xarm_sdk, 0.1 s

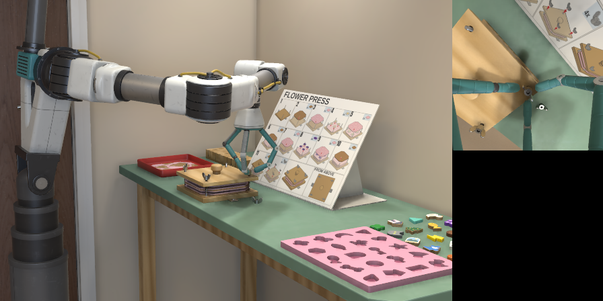R 523 -278 44, 0 0 -100, 32 -95 0, 30, tips 0 -22 167, 19 11 168, -19 10 168. Base. Camera -489 -1997 518, 47 86 -19, 88 -48 0
arm.set_servo_cartesian([522.8, -277.8, 44.5, 180.0, -0.1, 18.8])
arm.set_gripper_position(146)
arm.move_thumb(0.0, -21.5, 167.0)
arm.move_index(18.6, 10.6, 167.7)
arm.move_middle(-18.6, 10.5, 167.5)
base.move(0.0, 0.0, 0.0)

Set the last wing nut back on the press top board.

arm.set_servo_cartesian([520.9, -284.0, 67.1, 180.1, 0.0, 22.8])
arm.set_gripper_position(147)
arm.move_thumb(0.0, -21.6, 166.9)
arm.move_index(19.2, 11.2, 167.6)
arm.move_middle(-18.7, 10.6, 167.4)
base.move(0.0, 0.1, 0.0)
